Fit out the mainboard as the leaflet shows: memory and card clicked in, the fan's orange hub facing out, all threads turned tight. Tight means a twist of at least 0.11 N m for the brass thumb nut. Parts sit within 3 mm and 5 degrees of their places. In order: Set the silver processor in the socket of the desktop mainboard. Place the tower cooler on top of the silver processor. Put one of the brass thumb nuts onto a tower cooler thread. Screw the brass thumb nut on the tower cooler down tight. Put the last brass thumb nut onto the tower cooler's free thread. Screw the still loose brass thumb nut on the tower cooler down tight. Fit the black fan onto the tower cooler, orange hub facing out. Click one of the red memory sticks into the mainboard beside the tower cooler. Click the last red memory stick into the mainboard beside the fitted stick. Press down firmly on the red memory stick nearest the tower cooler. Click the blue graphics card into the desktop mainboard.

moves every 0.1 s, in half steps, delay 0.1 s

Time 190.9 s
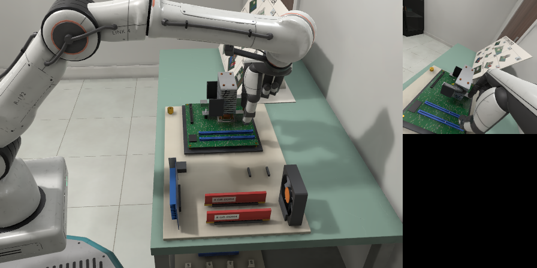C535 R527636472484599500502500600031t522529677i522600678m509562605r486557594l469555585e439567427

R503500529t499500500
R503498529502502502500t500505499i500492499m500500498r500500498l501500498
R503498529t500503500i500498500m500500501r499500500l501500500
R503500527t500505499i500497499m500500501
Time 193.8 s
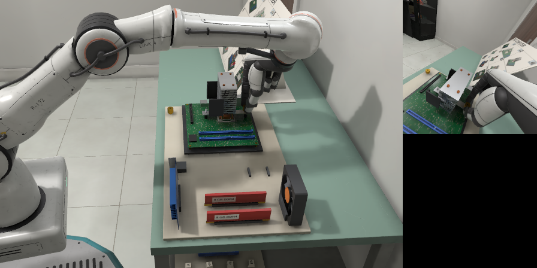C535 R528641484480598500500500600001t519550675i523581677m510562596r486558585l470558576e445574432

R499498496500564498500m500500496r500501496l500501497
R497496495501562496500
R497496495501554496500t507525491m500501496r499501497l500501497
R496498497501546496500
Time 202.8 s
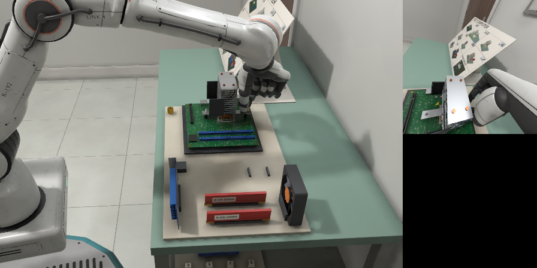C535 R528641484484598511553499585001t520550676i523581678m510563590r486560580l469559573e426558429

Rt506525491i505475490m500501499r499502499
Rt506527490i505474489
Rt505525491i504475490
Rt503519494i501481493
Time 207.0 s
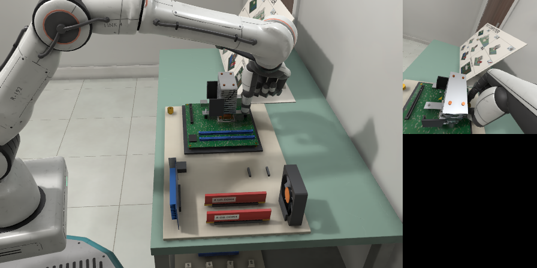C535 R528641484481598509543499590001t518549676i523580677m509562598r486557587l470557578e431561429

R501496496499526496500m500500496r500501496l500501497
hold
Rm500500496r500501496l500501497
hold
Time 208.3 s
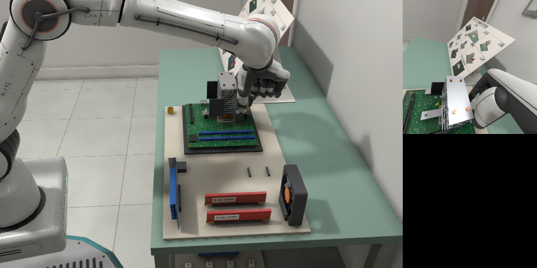C535 R528641484484598511553499585010t519543676i522587677m509562596r487557586l469557577e426558429

Rt502500501m499501505r500498504l501497504
Rt502501500i500501500r500500503l500500502
Rt502500500i500499500m500500503r500500503l501500503
Rm499500503
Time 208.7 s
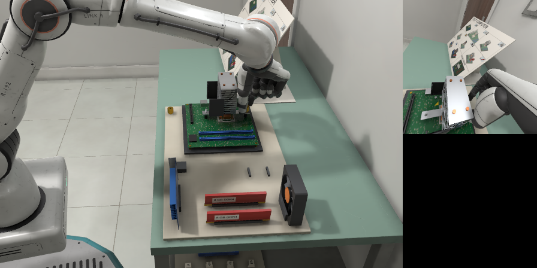C535 R528641484484598511553499585012t521544677i522590678m509563601r487556590l470555581e426558429

Ri500499500r499501502l500500502
Rt501500500m499500502r499501502l500501502
R498498500500496500500i501500500m500499502
R498498500500488500500m499499502r500501502
R500498500500468500500r500501501l500500501
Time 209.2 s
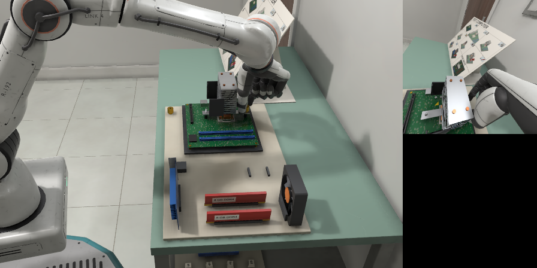C535 R528641484484598510550499586012t522543677i523590678m508562605r486556593l470555584e428559429

R500500502500448500500
R502500502500438500500t499500500m499500500
R500500502500436502500
R498498502500438502500i501500500
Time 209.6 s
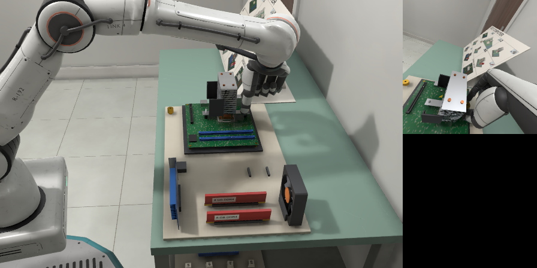C535 R528641484482598503514499599011t522543677i523590678m507562605r486557594l470555585e441570431

R497500504500444502500t500503500i501499500
R497500504500456502500t500505500i501497500m499500500
R498500502500472502500t500505500
R496498499500486502500t500505500i501496500
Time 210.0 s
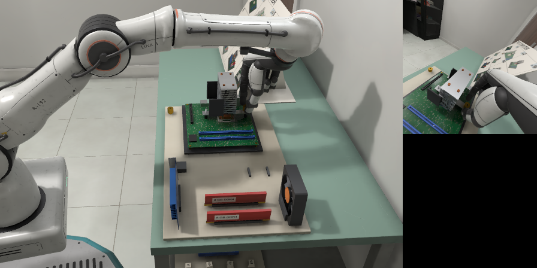C535 R528641484483598496478500597007t522546677i525588678m506562605r486557594l470555585e451582435

Rt500499500i501496500
Rm499500500
R498500500500502502500i500496500
hold
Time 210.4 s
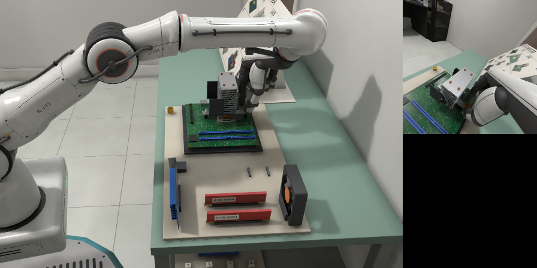C535 R528641484482598496474500597006t521546677i526584678m505562605r486557594l470555585e452584435

R498498498500504500500i500496500
R498498498500520500500t500505499i500497499m501500500
R499498496500538500500t501513497i500491497m501500496r500501496l501501497
R499496494500552498500t502518494i501485494m502499495r500500496l501501496
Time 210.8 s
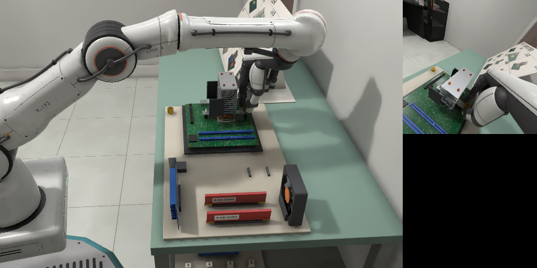C535 R528641484480598497485500599003t521547677i526581678m506562605r486557594l470555585e448578434

R499496496500560498500t503521493i502480492m501500495r500500496
R499496496502564498500t504523492i502478490m501500495r500500496l501501496
R499496496503562496500t506525491i501476489m501500496r500500496
R499494496501556496500t508526491i500476489m501500496r500501496l501501497
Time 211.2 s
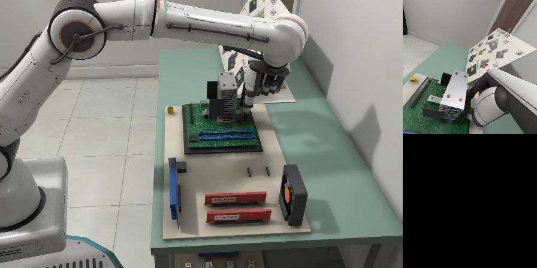C535 R528641484480598506528500596000t518550676i529579677m507562598r486557588l470557579e434563430

R498494498499546496500m501500496r500501496l500501497
R498494500501526496500t510525491i496476489m501500496r500501496l500501497
Rt511525491m501500496r500501496l500501497
hold
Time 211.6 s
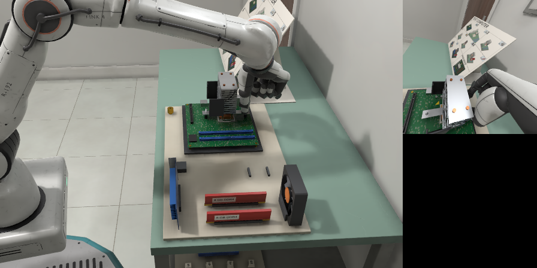C535 R528641484483598511553499585000t515551675i527579677m509562593r486558583l470558575e426558429

Rt514526491i503476490m500502498r499501497l500501498
Rt510521493i503482493m500501499r499501499
Rt502507498i501494498r500500501l500500501
Rt498500500i500500499m500499501
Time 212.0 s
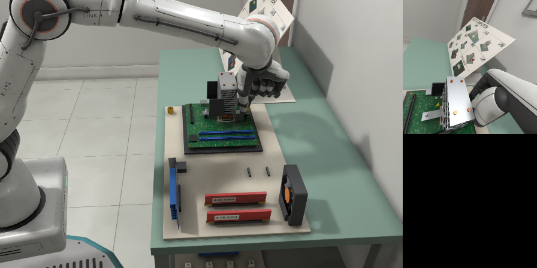C535 R528641484484598511553499585001t517549676i523580677m509563590r486559580l469559573e426558429

Rt499499500i500501500
Rt499499500i499501500m500499501
R500498498t500498500i500501500
R500498498498498500500t500496500i499504500m500499502r500499502l501499501
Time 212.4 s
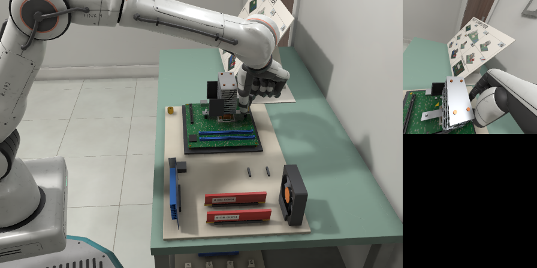C535 R528641484484598511553499585004t516547676i522583678m509562591r486559582l469559574e426558429

R500498498500494500500t503496500i499507500m500500507r500499506l500500503
R498498500500488500500t504498500i499507500m500500505r500499506l501498506
R500498500500468500500t504500500i500503500r500499503l500499505
R500498502500448500500m499500503r500500503
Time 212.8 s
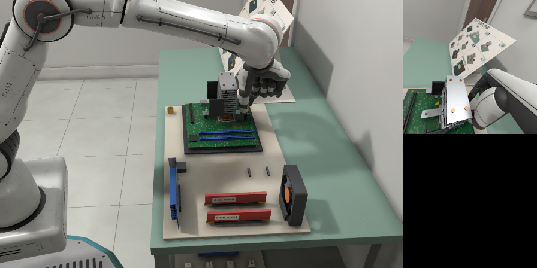C535 R528641484484598509546499589011t519543676i522589678m510561597r486557588l470557579e430560429

R502500500500438502500r499501504l500500502
R498500502500434502500m500500503r499501504l500500502
R497500504500438502500m500500503r500500503
R497498504500444502500t501501501m500501506r500499502l501498503
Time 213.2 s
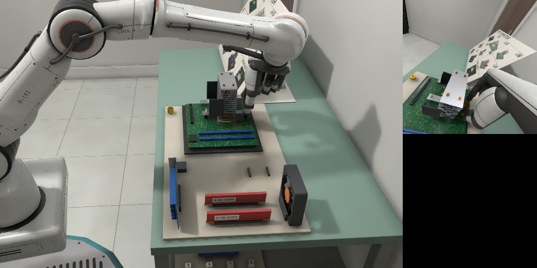C535 R529641484482598501502500600011t520543676i522590678m509561600r486558592l469557582e445573432

R498500502500456502500t501503501i500497501
R498500502500472502500t501504500
R498498500499486504500t500506500i500495500
Rt500505500i500493500
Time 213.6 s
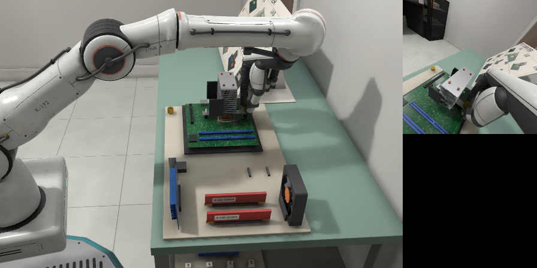C535 R529641484483598496475500597007t521547677i522587679m509562606r486557594l470555585e453584435

Rt500500499
R496500499500502500500t501505498i501495498
Rt502516495i503486494m500500496r500501497l500501497
R498498498500504500500t503527491i504477490r500500496l501501496
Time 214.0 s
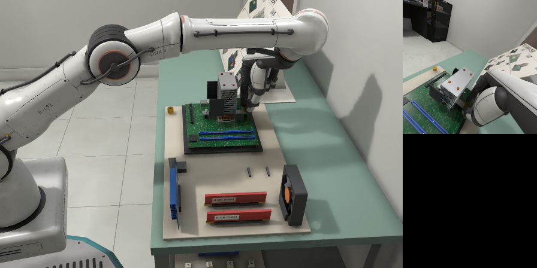C535 R528641484482598495475500597003t521548676i523583678m509562606r486557594l470555585e453584435

R498498498500520500500t503529489i504474489m500500495r500500496
R498496498500538500500m500500495r500500496l501501496
R498496498502552498500t505528490r500500496
R499496496502560498500m500500496r500501496l501501497
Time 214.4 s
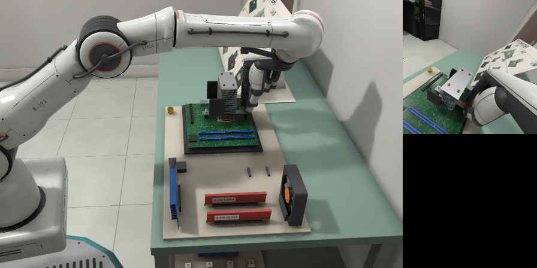C535 R528641484480598499494500600001t518550676i523582677m509563599r486557588l470557579e445574432

R499498496500564498500t508528490m500500496r500501496l500501497
R498498498500562498500
R496498497501554496500t511528490m500500496r500501496l500501497
R494498499501544496500
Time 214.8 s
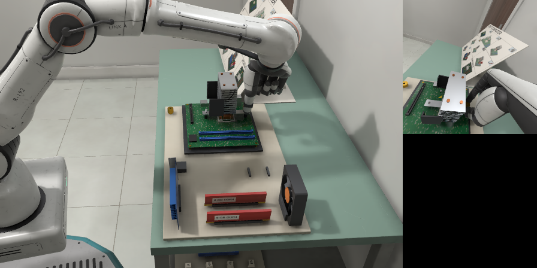C535 R529641484481598508539500592000t516550676i523581677m509563595r486558584l469558576e431561429

R496498499501526496500t512528490m500500496r500501497l500501497
hold
Rt513528490i504476490m500501497r499502498
hold
